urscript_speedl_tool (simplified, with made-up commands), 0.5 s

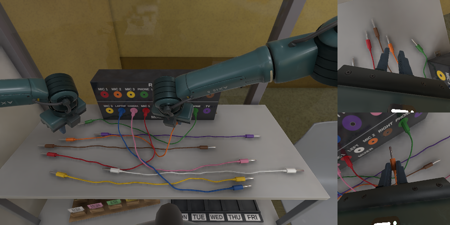R 27 390 403, 16 87 47, 95 -1 -30, 13. L -345 401 384, -41 88 24, 51 0 86, 22. Base. Head 0 41. Camera 1282, 0 66 75, 100 0 0

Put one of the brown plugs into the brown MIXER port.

right: speedl(in_tool([0.011, -0.048, 0.059, 0.22, 0.00, -0.40]), a=5)
right: rq_move(255)
left: speedl(in_tool([0.047, -0.085, 0.086, 0.34, 0.01, -0.62]), a=5)
left: rq_move(203)
set_base([0.000, 0.000, 0.000])
set_head([0.00, 0.00])
